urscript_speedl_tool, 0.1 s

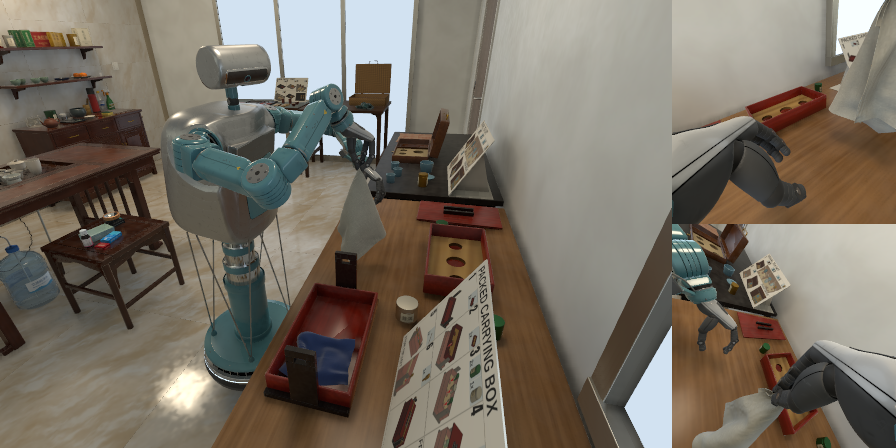R 63 327 988, 0 100 0, 94 0 35, 0, tips 13 40 125, 18 50 125, 3 49 125. L 104 522 1174, -22 87 -45, -90 0 43, 45, tips 15 -17 125, 21 -77 126, 4 -77 125. Base. Camera 664, -1 47 88, 100 3 0

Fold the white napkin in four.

speedl(in_tool([0.000, 0.000, 0.000, 0.00, 0.00, 0.00]), a=5) # right
rq_move(255) # right
set_thumb([0.000, 0.000, 0.000]) # right
set_index([0.000, 0.000, 0.000]) # right
set_middle([0.000, 0.000, 0.000]) # right
speedl(in_tool([0.000, 0.000, 0.000, 0.00, 0.00, 0.00]), a=5) # left
rq_move(136) # left
set_thumb([0.000, 0.000, 0.000]) # left
set_index([0.000, 0.000, 0.000]) # left
set_middle([0.000, 0.000, 0.000]) # left
set_base([0.000, 0.000, 0.00])
